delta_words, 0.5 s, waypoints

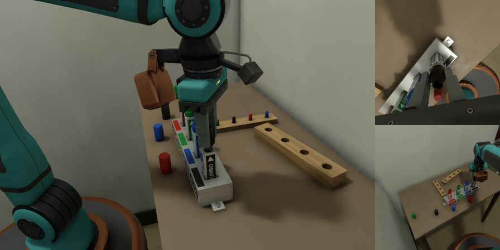R 14 264 420, 0 100 0, -42 0 -91, 26. Camera 402, -4 49 87, 100 9 0

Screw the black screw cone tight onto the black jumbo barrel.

R left 1 down 11 away 1 cw 22 close 4
